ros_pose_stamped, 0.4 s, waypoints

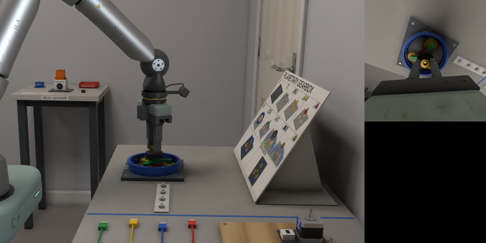R 426 243 73, 0 0 -100, 50 -87 0, 25. Base. Camera 479 -973 422, 2 97 -22, 100 -1 2
pose: {position: {x: 0.4264, y: 0.2434, z: 0.0733}, orientation: {x: -0.966, y: -0.259, z: -0.001, w: 0.000}}
gripper: {position: 0.0253}
base: {forward: 0.0000, left: 0.0000, turn_left: 0.000}

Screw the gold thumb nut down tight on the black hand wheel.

pose: {position: {x: 0.4267, y: 0.2432, z: 0.0740}, orientation: {x: -0.961, y: -0.277, z: -0.001, w: 0.000}}
gripper: {position: 0.0387}
base: {forward: 0.0000, left: 0.0005, turn_left: 0.000}
